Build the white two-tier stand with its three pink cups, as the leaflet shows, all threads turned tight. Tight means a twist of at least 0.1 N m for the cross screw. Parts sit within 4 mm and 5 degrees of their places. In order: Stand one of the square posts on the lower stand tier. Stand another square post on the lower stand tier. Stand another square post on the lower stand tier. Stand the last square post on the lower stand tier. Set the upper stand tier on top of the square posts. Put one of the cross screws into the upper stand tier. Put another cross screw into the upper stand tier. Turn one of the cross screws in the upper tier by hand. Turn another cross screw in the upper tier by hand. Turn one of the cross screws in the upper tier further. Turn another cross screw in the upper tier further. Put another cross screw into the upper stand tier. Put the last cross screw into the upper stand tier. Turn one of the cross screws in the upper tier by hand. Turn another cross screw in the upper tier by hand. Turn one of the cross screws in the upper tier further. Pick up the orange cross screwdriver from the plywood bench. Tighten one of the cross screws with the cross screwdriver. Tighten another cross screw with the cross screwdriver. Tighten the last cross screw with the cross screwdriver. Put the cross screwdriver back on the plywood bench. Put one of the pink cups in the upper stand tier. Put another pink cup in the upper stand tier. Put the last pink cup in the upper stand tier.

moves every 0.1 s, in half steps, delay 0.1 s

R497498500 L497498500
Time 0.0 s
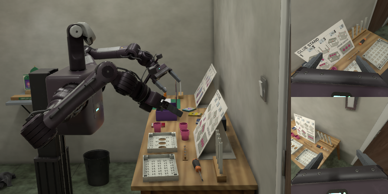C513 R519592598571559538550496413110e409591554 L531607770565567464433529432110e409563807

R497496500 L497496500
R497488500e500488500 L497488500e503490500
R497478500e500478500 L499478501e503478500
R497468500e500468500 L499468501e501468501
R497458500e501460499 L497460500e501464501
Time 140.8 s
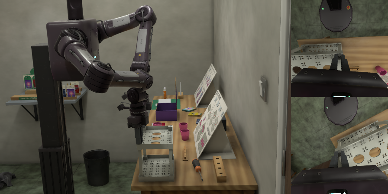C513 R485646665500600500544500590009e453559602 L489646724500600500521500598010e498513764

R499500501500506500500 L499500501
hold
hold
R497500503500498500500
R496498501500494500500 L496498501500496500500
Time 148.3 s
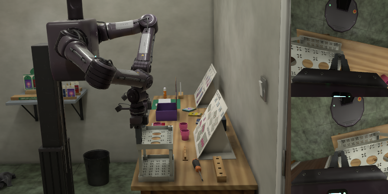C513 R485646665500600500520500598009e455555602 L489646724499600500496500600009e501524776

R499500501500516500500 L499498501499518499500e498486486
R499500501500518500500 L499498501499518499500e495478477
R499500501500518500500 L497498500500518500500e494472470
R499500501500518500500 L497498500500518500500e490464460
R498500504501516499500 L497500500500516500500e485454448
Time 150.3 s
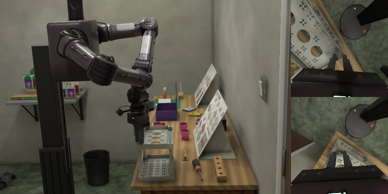C513 R486646666500600500435500576021e457552602 L489646724499600500418500558021e501529780

R497498497500384500500 L496498498500384500500
R497500500500384500500e511486503 L497500500500382500500
R500498503500382500500 L500500503500382500500
R498498504499382499500 L498500504500382500500
R498498504499382499500 L497500503500382500500
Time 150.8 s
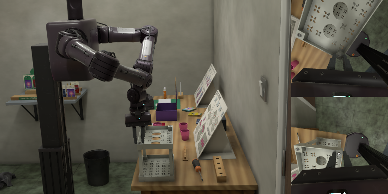C513 R485645665500600500403500475021e459548602 L489646724499600500412499452021e500539787

R497498503500382500500e510486505 L497498500500382500500e497520506
R497498500500382500500 L499498501501382499500
R497500500500382500500 L497498500501382499500
R499500501500382500500e511486506 L497500503500382500500
R500498503500382500500 L499500501500384500500
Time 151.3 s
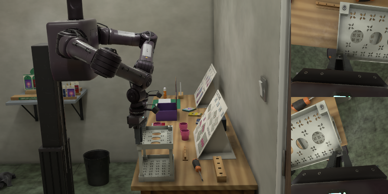C513 R485646665500600500481500402021e461545603 L489645724500600500506500400021e499546790

R498498504500382500500 L500500503500384500500e500502500
R496498501500382500500 L497500503500382500500
R497498500500382500500 L497498500500382500500e501496499
R499498501500384500500 L497498500500382500500e501496499
R499500501500382500500 L499498501500382500500e500498494
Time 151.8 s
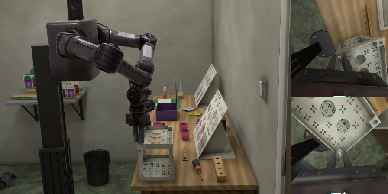C513 R485645665500600500580500440021e463542604 L489645724500600500592500461021e498549792

R499498501500382500500 L498500504500382500500e500500500
R499498501500382500500 L499498501500382500500e499504501
R499498501500384500500 L499498501500382500500e499506501
R499498501500402500500 L499500501500400500500e503492497
R497500503500446500500 L497500503500446500500
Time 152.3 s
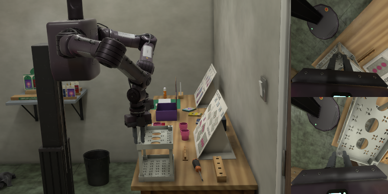C513 R485645665500600500590500544021e465537605 L489645724500600500576500565021e498550792

R499498501
hold
hold
hold
R497500503500464500500 L497500503500466500500
R497502503500436500479 L496502501500436500479e497512506
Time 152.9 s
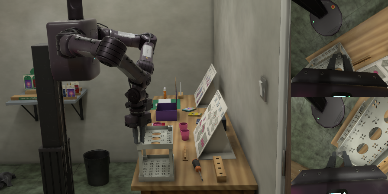C513 R485645665500600500583500556021e466536606 L489645724500600500566500575021e498548791

R499500501500454500500 L496502501500454500500
L499500501500484500500
R499498501499498499500 L499498501
hold
hold
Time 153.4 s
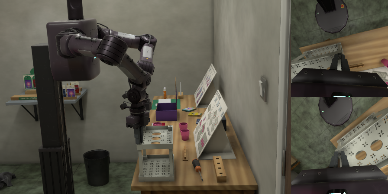C513 R485646665500600500561500579010e467535606 L489646724500600500540500592009e497550792

R499498501500508500500
R499498501500548500500
R499500501500592500500
R497500503500612500500
R497498503500616500500
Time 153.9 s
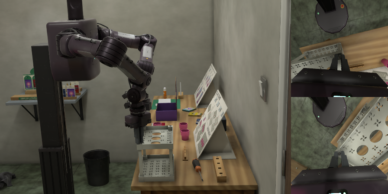C513 R485646665500600500585500553009e466537606 L489646724500600500540500592009e497550792

R499498501500616500500
R499498501500614500500
R497500503500614500500e494514497
R497500503499616499500
R497498503499616499500
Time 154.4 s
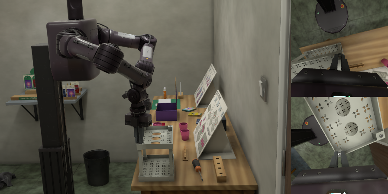C513 R485646665500600500586500449009e463542604 L489646724500600500540500592009e497550792

R497498503500614500500
R499498501500616500500e497510500
R499498501500616500500
R499498501500614500500
R497498503499614499500
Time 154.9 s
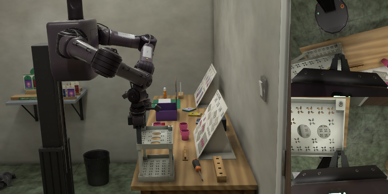C513 R485646665500600500504500400009e461546603 L489646724500600500540500592009e497550792

R497498503499616499500e497510500
R497498503500616500500 L497500503500508500500
R499498501500616500500 L497500503499546501500
R499498501500614500500 L497498500499586501500
R499498501500614500500e499508501 L497498500500604500500e509474486
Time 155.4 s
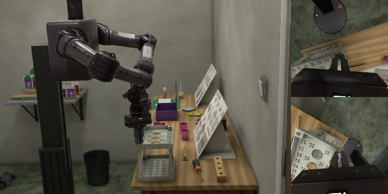C513 R485646665500600500408500461009e459549602 L489646724500600500553500585009e498549792

R499498501499616499500 L499498501499610499500
R500498503499616499500 L499498501500610500500
R497498503500616500500 L499498501500608500500e508468482
R497498503500616500500 L497498503500608500500
R497500503500616500500e497508500 L497498503499608499500
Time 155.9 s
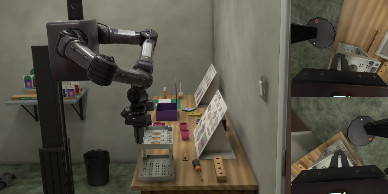C513 R485646665500600500416500555009e457553602 L489646724499600500600500509009e500542788

R499500501500616500500 L497498503500610500500
R499498501500608500500 L499498501500602500500e504472480
R497498503499574499500 L499498501499570501500
R497498503499538499500 L499498501499536501500
R497498503500522500500 L497498503499520499500
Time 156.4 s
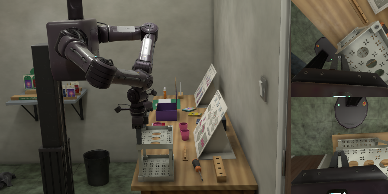C513 R485646665500600500504500600009e456555602 L489646724500600501564501423009e501535784

R497498503500520500500 L499498501499516499500
R499498501500518500500 L499498501500516500500
R499498501500518500500 L499498501500518500500
R499498501500518500500 L497498500500518500500
R497498503500518500500 L497498500500516500500
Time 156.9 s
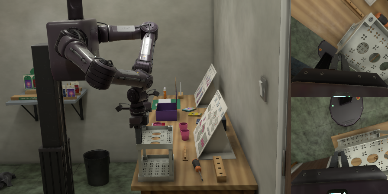C513 R485646665500600500527500596009e455556602 L489646724499600500545501411009e501534783

R497498503500518500500 L499498501499516499500
R498498504500518500500 L499498501499518499500e500490494
R500498506501518499500 L497498503500518500500
R500500508501518499500e476548506 L496498501499516501500
R499500501500514500512e461568508 L497498500499512501512
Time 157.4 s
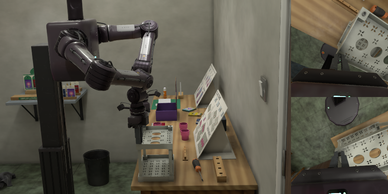C513 R485646665500600500543500590009e455557602 L489646724500600501530501405009e501532782

R494500500500508500500
L497498500499502499500
hold
hold
hold
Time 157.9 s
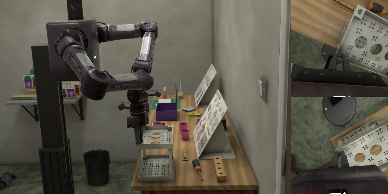C513 R485646665500600500549500587016e450565603 L489646724500600500524500403021e501531781

R500498503500478500500e510488499 L499500501500480500500
R498496504500430500500e529456496 L499498501500436500500
R498494504500396500500e544432498 L498498504500402500500
R499496501500384500500e537438499 L498498504500392500500
R499498501500382500500 L498498504500392500500
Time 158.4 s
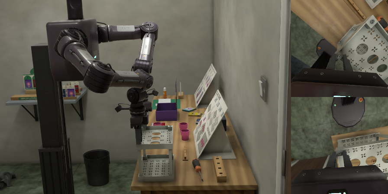C513 R485646665500600500516500599021e455556602 L489646724500600500554500416021e501535784

R497498500500382500500e511484503 L497498503500390500500
R496498501500382500500 L497500500500392500500
R497498500500382500500 L497500500500392500500e495524510
R499500501500382500500 L499498501500390500500
R500498503500382500500e511486503 L500498503500390500500
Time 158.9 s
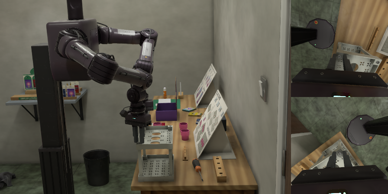C513 R485645665500600500413500548021e458551602 L489646724500600500599500513021e499543789

R499498501500382500500 L497500503501392501500
R499498501500382500500 L497500503500392500500
R497498503500384500500e510486505 L499500501500412500500e495520507
R497498503500384500500 L499498501500456500500
R499498501500382500500 L497498500500488500500
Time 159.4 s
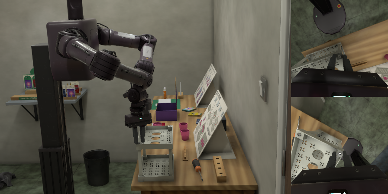C513 R485645665500600500418500442021e460547603 L489646724499600500544500590021e497550792

R499500501500382500500
R499498501501382499500e508482503
R497498503501382499500
R497498503500382500500
R497498500500382500500
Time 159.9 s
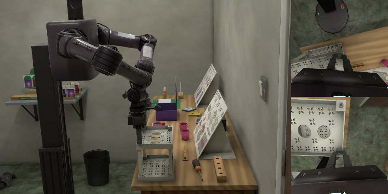C513 R485645665500600500516500401021e462543603 L489645724499600500539500592021e497550792

R499498501500382500500
R499498501500382500500
R499500501500382500500
R499498501500384500500
R497498503500384500500
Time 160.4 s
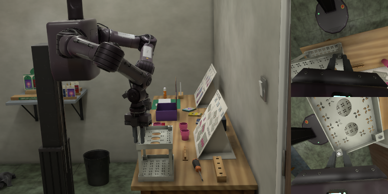C513 R485645665500600500596500472021e464540604 L489646724499600500540500592021e497550792

R497498503500382500500
R497500500500404500500e511484509
R499500501500452500500
hold
R499498501500498500500
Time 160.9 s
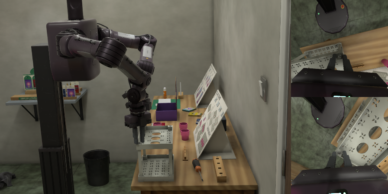C513 R485646665500600500583500556021e466537606 L489646724499600500540500592021e497550792

hold
hold
R496498501500466500500 L498502504
R494500503499438499479 L497502506501500499479
R496500504499454499500
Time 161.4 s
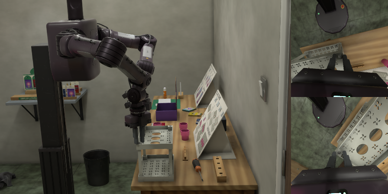C513 R485645665500600500576500565021e466536606 L489646724499600500540500592021e497551792

R497500503500484500500
L499500501
R497498500500500500500
hold
R497498503500508500500
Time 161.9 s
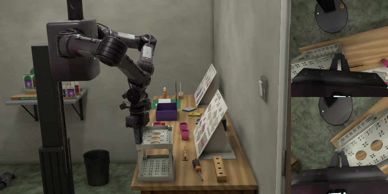C513 R485646665500600500561500579009e466536606 L489646724500600501540499592009e497551792

R497498503500550500500
R499498501500592500500
R499498501500612500500e494514497
R499500501500616500500
R499498501499616499500
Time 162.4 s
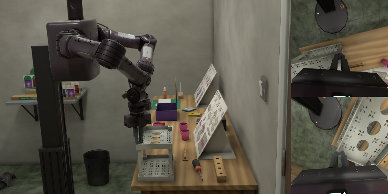C513 R485646665500600500594500533010e465538605 L489646724500600501540499592009e497551792

R499498501499616499500 L499500501499508499500
R499498501501618499500e493512498 L499500501499544499500
R499498501500618500500 L497500503500582500500
R497498500500616500500 L497500503500600500500e508472490
R499498501499616499500 L499500501500602500500
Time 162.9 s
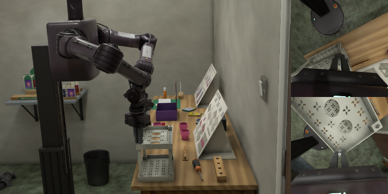C513 R485646665500600500579500438009e463542604 L489646724500600500560500580009e498549791

R499500501499616499500 L499500501500602500500
R499500501500616500500 L499500501500604500500
R499498501500616500500 L499500501500604500500e508468485
R497498503500612500500 L497500503500602500500
R499498501500594500500e501506504 L497500503500588500500
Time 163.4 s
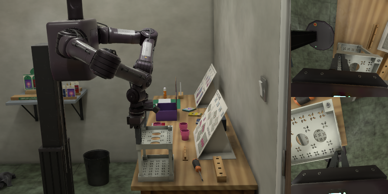C513 R485646665500600500481500402009e460547603 L489646724500600500600500496009e500541788

R497498503500574500500 L497498500500570500500
R498498504499554499500 L499498501500554500500
R498498504499540499500 L497498503500540500500
R498498504500530500500 L497498503500528500500
R499498501500522500500 L499498501500522500500
